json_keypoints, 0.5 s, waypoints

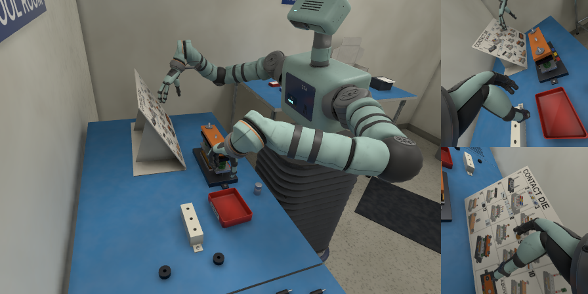R 550 -261 189, 1 0 -100, 82 57 1, 81, tips 12 -11 103, 20 87 105, 6 90 105. L 497 244 173, -9 -4 -99, -47 88 0, 47, tips 13 -10 105, 20 -69 105, 5 -69 105. Base. Camera 732 786 619, -32 -78 -53, -94 33 7
{"right": {"points": [549.1, -261.1, 309.0, 508.7, -289.7, 188.7, 591.2, -232.1, 189.4], "thumb": [12.3, -10.6, 103.2], "index": [19.8, 86.9, 105.1], "middle": [5.6, 89.6, 105.4]}, "left": {"points": [507.4, 248.9, 292.9, 480.9, 273.0, 173.6, 512.2, 214.0, 173.4], "thumb": [12.6, -10.0, 104.5], "index": [20.1, -69.4, 105.1], "middle": [5.1, -69.3, 105.4]}, "base": [0.0, 0.0, 0.000]}

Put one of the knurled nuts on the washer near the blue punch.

{"right": {"points": [549.3, -261.2, 309.0, 508.8, -289.7, 188.6, 591.3, -232.1, 189.3], "thumb": [12.3, -10.6, 103.4], "index": [19.6, 88.8, 104.5], "middle": [5.7, 89.8, 105.4]}, "left": {"points": [546.7, 376.8, 210.0, 530.6, 401.1, 90.1, 559.7, 351.2, 90.0], "thumb": [12.6, -13.5, 104.0], "index": [20.1, -65.4, 105.1], "middle": [5.1, -65.9, 104.9]}}
